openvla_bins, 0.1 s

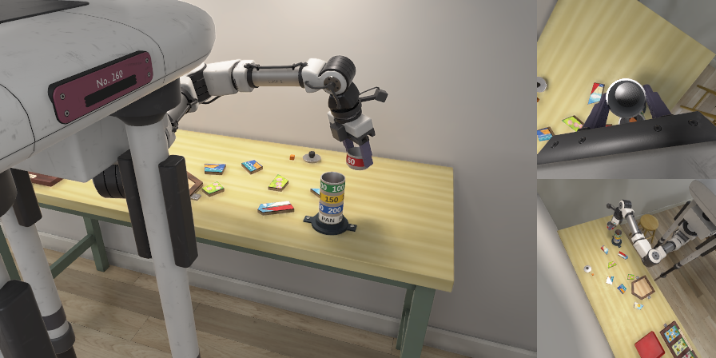R 219 -56 1074, 33 73 60, 46 43 -78, 57. Base. Camera 663, -1 -87 -49

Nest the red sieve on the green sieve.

112 130 120 128 128 128 111 128 128 128
